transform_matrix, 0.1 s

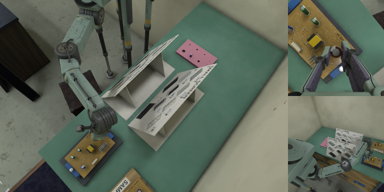R 717 442 90, 24 -25 -94, -73 -69 0, 23. Base. Camera 724 698 925, -33 -21 -92, -59 81 3
matrix: 0.645 -0.726 0.240 0.717 -0.682 -0.688 -0.248 0.442 0.345 -0.003 -0.939 0.090; gripper: 0.023
base: 0.000 0.000 0.000

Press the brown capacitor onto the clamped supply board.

matrix: 0.646 -0.725 0.239 0.717 -0.682 -0.688 -0.248 0.442 0.344 -0.003 -0.939 0.090; gripper: 0.000
